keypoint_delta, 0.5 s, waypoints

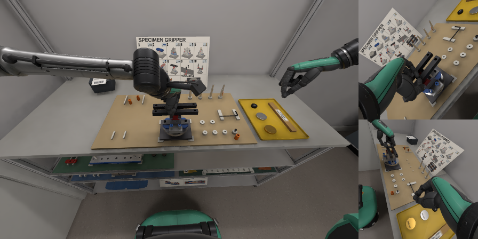R 376 252 348, -23 94 -25, -74 0 67, 0, tips 10 46 124, 21 48 123, 6 44 68, -10 41 60, -22 41 54. L -18 306 318, -1 100 0, -30 0 -95, 0, tips 20 -37 107, 19 -55 108, 7 -45 62, -10 -44 56, -22 -42 51. Base. Head -3 40. Camera 456, 1 74 67, 100 -1 0

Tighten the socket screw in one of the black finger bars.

R501501500503499497496499503t501499500i500500500m500500499r500500500l500500500 L505501500498501501501501499t502477484i506522482m500500500r500500499l500499499 B500500500
